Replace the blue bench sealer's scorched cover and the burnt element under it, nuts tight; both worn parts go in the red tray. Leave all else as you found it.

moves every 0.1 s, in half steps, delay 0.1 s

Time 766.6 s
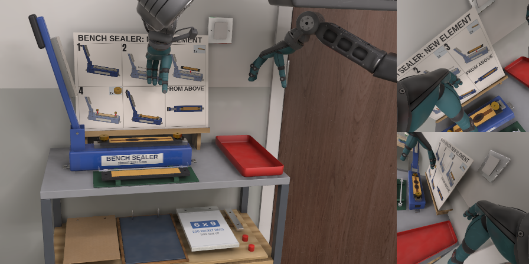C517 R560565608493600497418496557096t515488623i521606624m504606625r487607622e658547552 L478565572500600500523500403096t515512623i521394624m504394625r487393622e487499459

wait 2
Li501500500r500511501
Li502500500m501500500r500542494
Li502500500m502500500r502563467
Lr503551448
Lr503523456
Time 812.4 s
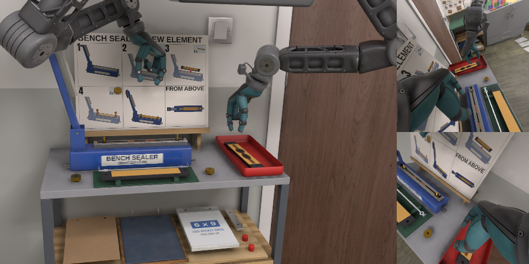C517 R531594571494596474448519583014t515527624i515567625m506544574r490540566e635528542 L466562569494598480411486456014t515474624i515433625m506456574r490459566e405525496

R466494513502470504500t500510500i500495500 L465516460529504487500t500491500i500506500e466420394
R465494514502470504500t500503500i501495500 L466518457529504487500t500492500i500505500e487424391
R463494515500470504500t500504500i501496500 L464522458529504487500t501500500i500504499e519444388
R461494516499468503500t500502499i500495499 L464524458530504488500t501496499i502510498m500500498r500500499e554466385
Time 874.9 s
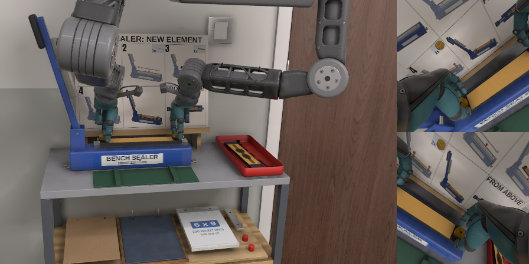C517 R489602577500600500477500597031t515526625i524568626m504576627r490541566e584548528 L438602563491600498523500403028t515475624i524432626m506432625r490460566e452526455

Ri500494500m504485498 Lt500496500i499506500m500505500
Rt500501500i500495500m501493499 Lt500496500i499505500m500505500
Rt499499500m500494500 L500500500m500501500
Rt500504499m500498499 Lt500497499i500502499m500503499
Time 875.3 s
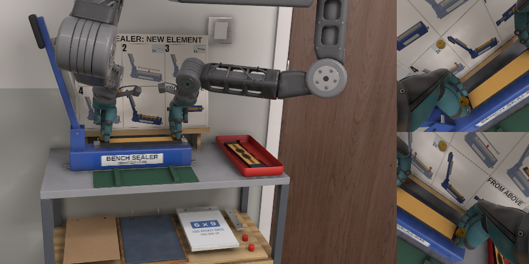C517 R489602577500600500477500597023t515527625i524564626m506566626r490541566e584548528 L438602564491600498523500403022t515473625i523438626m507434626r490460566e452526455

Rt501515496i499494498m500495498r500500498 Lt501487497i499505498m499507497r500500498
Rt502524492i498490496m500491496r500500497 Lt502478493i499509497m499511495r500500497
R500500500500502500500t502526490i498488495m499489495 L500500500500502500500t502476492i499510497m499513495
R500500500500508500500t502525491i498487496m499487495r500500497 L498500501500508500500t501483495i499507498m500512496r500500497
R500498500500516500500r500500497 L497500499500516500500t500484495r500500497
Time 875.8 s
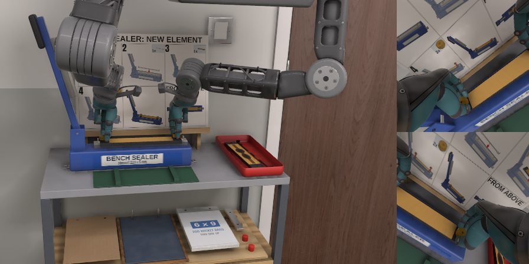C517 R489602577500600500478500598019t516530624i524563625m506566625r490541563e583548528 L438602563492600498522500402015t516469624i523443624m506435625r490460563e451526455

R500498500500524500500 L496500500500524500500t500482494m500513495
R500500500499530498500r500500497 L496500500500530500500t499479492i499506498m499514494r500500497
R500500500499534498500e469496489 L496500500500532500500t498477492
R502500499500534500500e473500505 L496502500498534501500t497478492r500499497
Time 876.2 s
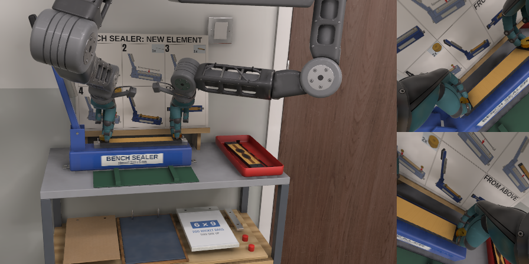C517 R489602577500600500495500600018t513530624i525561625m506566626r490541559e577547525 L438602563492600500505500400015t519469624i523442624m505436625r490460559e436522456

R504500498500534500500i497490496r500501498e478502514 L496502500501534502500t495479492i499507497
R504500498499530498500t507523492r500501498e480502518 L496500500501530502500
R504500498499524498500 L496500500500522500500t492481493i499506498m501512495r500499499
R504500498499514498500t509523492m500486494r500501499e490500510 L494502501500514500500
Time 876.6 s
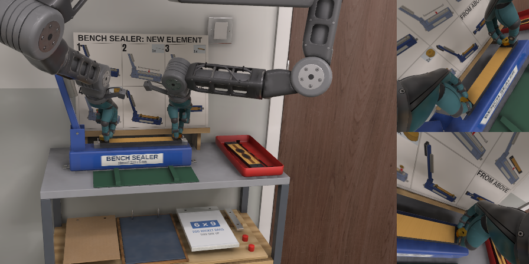C517 R489602577500600501517500599019t512531624i524562625m506566626r490542557e573547527 L439602563491600502483500401012t521467623i523443624m505437625r490459557e421516459

L494500501500508500500t491481493r499499499
Lt489482493m500512495
Lt488483493i499505498m500511495
Rt509524491i497487496m499486494r500501499 Lt488484494i499504498r500499500
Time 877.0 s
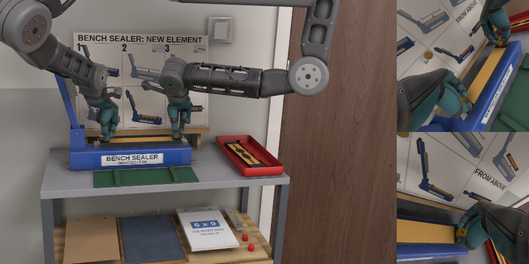C517 R489602577500600500521500598019t512531624i524562625m507566625r490543556e573547528 L439602563492600502479500402013t521468623i523443624m506437625r489457556e418515460

Rt505514496i498493498m499492497 Lt493491497i500502499m500506497
Rt500501500i500499500m500499500r500499500 Lt500499500i500499500m500501500r500501500
Rt500498500i500502500m500502500r500499501 Lt502502500i500497501m500499500r500501500
Rt500496500i500504500m500504500 Lt501504500i500495501m500497500
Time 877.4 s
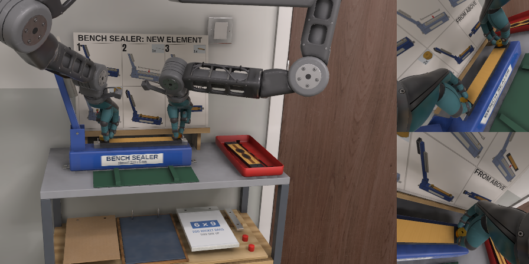C517 R489602577500600500521500598021t512529624i525564626m506567626r490543556e573547528 L439602563492600502478500402014t522469624i523443624m506435625r489457556e418515460

R502500499500502500500t501491500i500510500m500509500r500499502 Lt498509500i500488501m500491500r500501502
R500500500t502479500i500523499m500520499r500499505 Lt494524500i501472500m500479500r500501505
Rt502478500i499524499m500519499r500498506 Lt492530500i500472501m500479500r501502506
Rt502485500i499515499m500512499r500499506 Lt495518500i500482500r501501506
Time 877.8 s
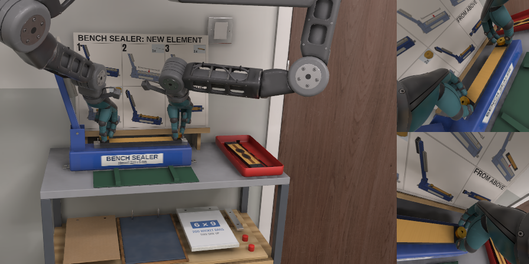C517 R490602577500600500522500598051t513515624i525581626m506582626r490541560e573547528 L438602563492600502478500402048t519485624i524422625m506420626r489459559e418515460

Ri499504500m500504500r500499505 Lt497506500r500501505
Rt501498500r500500503 Lt499498500m500498500
Lr500500502
hold
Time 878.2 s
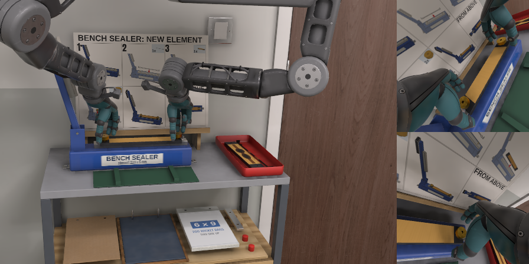C517 R489602577500600500522500598070t515504624i524589625m506590625r490540566e573547528 L438602563492600502478500402070t515496624i524411625m506411625r490460566e418515460

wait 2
R500496500 L500496500
R500486500e503502510 L500486500
R500474500500498500500e510504522 L503474501
R503464501503494501500e516504525 L504464503503496501500
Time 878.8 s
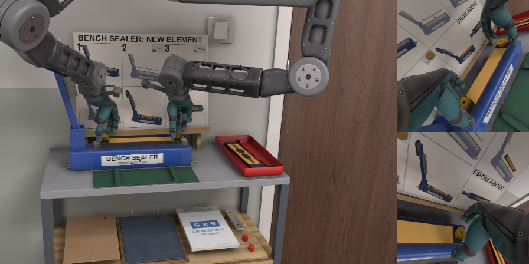C517 R489599577500600501521499598070t515504624i524589625m506590625r490540566e574548530 L438599563492600502478500402070t515496624i524411625m506411625r490460566e417514460

R508464498507486501500e528504519 L511464503506492499500
R514472497512478501500 L519472501510488497500
R519482497514470501500 L525482505512486496500
R520486499517466502500 L528486505513484495500
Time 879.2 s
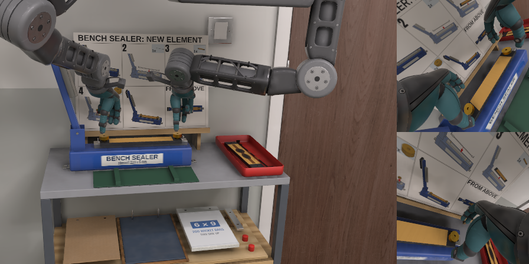C517 R492593576499600508507492599070t515504624i524589625m506590625r490540566e582548534 L441593564493599507486506401070t515496624i524411625m506411625r490460566e425514455

R521490498518466504500 L530488505513482495500
R521490498518466504500e568494516 L530488505513482495500
R521490498518466504500e568490516 L531488506513482495500
R520490499518466504500 L531488506513482495500
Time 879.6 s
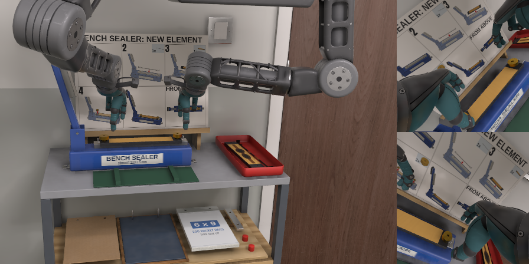C517 R496590576492597521480478595070t515504624i524589625m506590625r490540566e596547538 L448590566495598517501517402070t515496624i524411625m506411625r490460566e442517450

R521490500520466503500 L530490505513482495500
R521490498517466502500 L530490505514482497500
R520490499515470503500 L525490505512484496500e571498493
R513492500513476502500 L520492503510488497500e546496496
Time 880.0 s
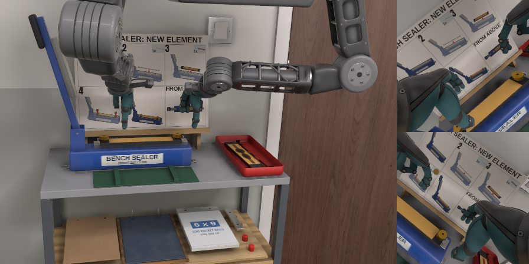C517 R500588576485594529461467586070t515504624i524589625m506590625r490540566e608544544 L453588567496597524513525404070t515496624i524411625m506411625r490460566e460518447

R507496501508486502500 L509494504506494499500e524498498
R502500499503494501500 L504498500e512498501
R500500500 Le503500501
hold
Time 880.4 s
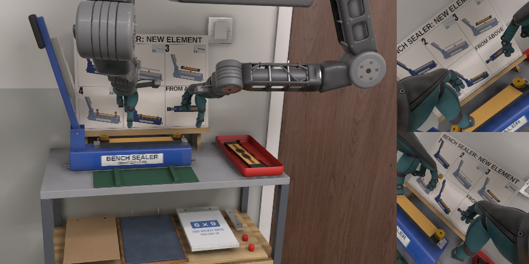C517 R501588576483593532455464582070t515504624i524589625m506590625r490540566e612542546 L455588567495596527515527405070t515496624i524411625m506411625r490460566e463517447

hold
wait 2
L497500499
L494500497
R503500501 L493498495
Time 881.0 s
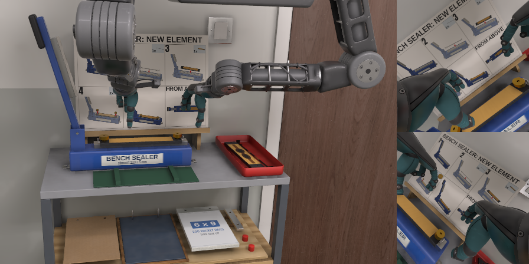C517 R501588577483593532456464582070t515504624i524589625m506590625r490540566e611543546 L454588567495596527515527405070t515496624i524411625m506411625r490460566e463517447

L494498497
hold
hold
hold
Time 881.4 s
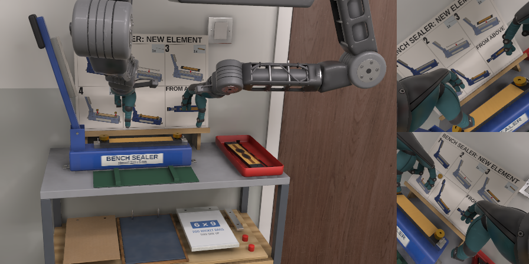C517 R501588577483593532456464582070t515504624i524589625m506590625r490540566e612542546 L453587567495596527515527405070t515496624i524411625m506411625r490460566e462517446

hold
hold
hold
hold
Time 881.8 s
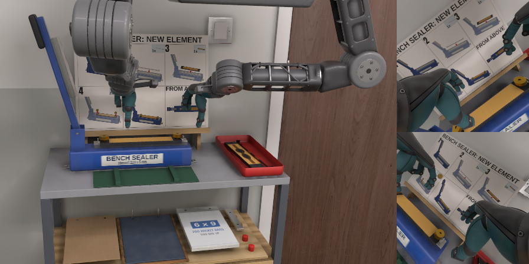C517 R501588577483593532456464582070t515504624i524589625m506590625r490540566e612542546 L453587567495596527515527405070t515496624i524411625m506411625r490460566e462517446

hold
hold
hold
hold
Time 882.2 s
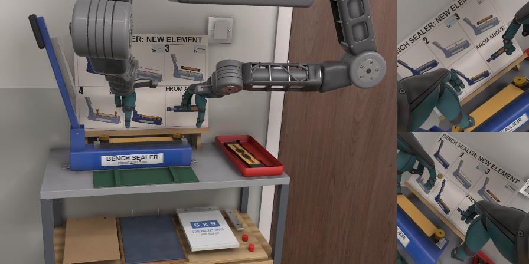C517 R501588577483593532456464582070t515504624i524589625m506590625r490540566e612542546 L453587567495596527515527405070t515496624i524411625m506411625r490460566e462517446

done
